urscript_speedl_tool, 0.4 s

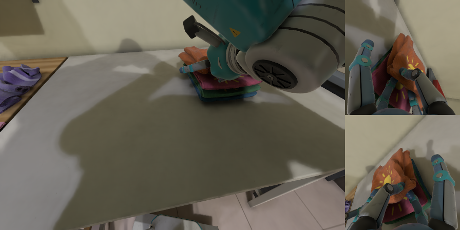R 224 134 337, -26 45 86, 15 90 -42, 3, tips 0 -1 122, 76 0 122, 0 15 120, -75 0 122. L 96 132 319, -10 44 89, -33 -86 39, 3, tips 0 -1 121, 75 0 122, 0 -17 119, -75 0 122. Base. Head 9 46. Camera 243, 0 72 70, 100 0 0

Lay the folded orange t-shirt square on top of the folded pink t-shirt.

speedl(in_tool([-0.002, 0.026, -0.017, -0.01, 0.01, -0.02]), a=5) # right
rq_move(255) # right
set_thumb([0.000, 0.000, 0.000]) # right
set_index([0.000, 0.000, 0.000]) # right
set_middle([0.000, 0.000, 0.000]) # right
set_ring([0.000, 0.000, 0.000]) # right
speedl(in_tool([0.011, -0.026, -0.015, 0.00, 0.00, 0.00]), a=5) # left
rq_move(255) # left
set_thumb([0.000, 0.000, 0.000]) # left
set_index([0.000, 0.000, 0.000]) # left
set_middle([0.000, 0.000, 0.000]) # left
set_ring([0.000, 0.000, 0.000]) # left
set_base([0.000, 0.000, 0.000])
set_head([0.00, 0.00])
